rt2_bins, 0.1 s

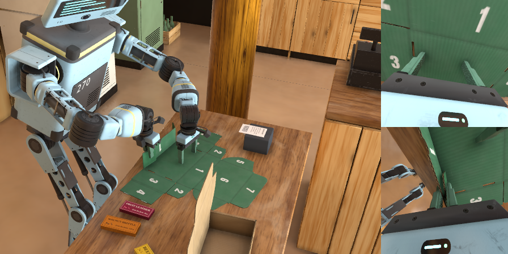R 403 -61 54, 5 17 -98, 97 -24 1, 10. L 532 48 15, 0 0 -100, -20 -98 0, 90. Base. Camera 1094 -1428 1148, -30 79 -53, 93 37 4

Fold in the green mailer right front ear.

0 128 128 128 128 128 128 238 128 128 128 128 128 128 46 128 128 128
